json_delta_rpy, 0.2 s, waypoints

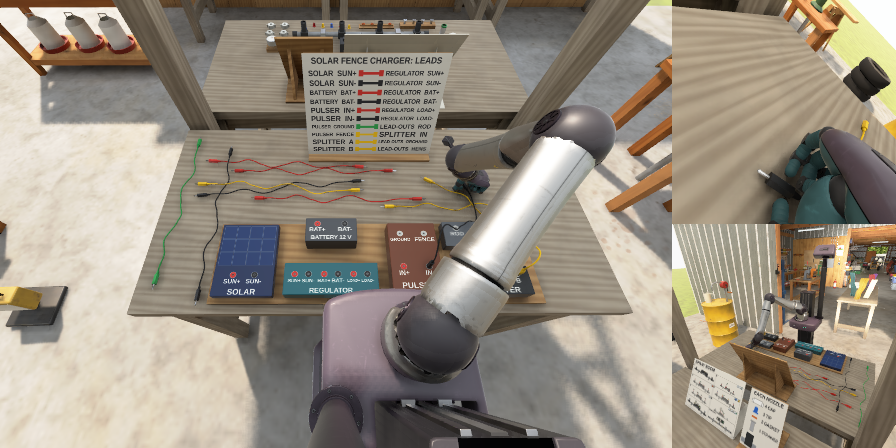R 568 -295 845, 0 0 -100, 27 -96 0, 13, tips 17 27 106, 18 67 107, 6 44 75, -10 40 66, -22 39 59. Base. Head 0 62. Camera 7 152 1643, 47 0 -88, 0 -100 0

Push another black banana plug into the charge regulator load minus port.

{"arm": {"position": {"x": -0.2, "y": 0.6, "z": -1.7}, "rotation": {"roll": 0.2, "pitch": 0.2, "yaw": -0.1}, "thumb": {"thumb_x": 0.2, "thumb_y": -0.8, "thumb_z": 0.1}, "index": {"index_x": -0.1, "index_y": 0.0, "index_z": 0.3}, "middle": {"middle_x": -0.5, "middle_y": 0.1, "middle_z": 0.6}, "ring": {"ring_x": -0.4, "ring_y": 0.1, "ring_z": 0.4}, "little": {"little_x": 0.2, "little_y": 0.0, "little_z": 0.0}}, "base": {"forward": 0.0, "left": 0.1, "turn_left": 0.0}}
